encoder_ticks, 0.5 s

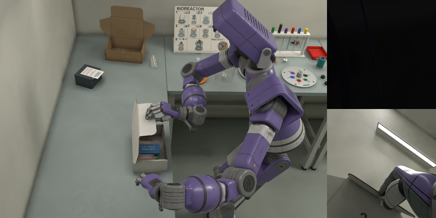R joints 70 22 -93 115 -49 -92 89, 497 31 1036, 88 3 -48, 48 1 88, 3, tips 14 37 123, 18 55 125, 6 56 126, -12 56 122. L joints 63 53 2 64 88 -103 -67, 489 444 1063, 9 -16 -98, -50 85 -18, 96, tips 15 12 123, 21 -104 125, 4 -106 125, -13 -107 122. Torso joints 479. Base. Camera 525 1183 2137, -6 -74 -67, -100 4 4
2842,2294,995,3359,1488,1000,3064,3,14,37,123,18,55,125,6,56,126,-12,56,122,2760,2655,2066,2772,3048,879,1287,96,15,12,123,21,-104,125,4,-106,125,-13,-107,122,479,0,0,2048

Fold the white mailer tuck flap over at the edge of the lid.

2809,2290,962,3300,1449,1010,3122,33,15,22,124,19,68,125,5,72,125,-12,69,122,2762,2655,2065,2771,3047,879,1287,96,15,12,124,21,-105,125,4,-106,125,-13,-107,122,479,0,0,2048
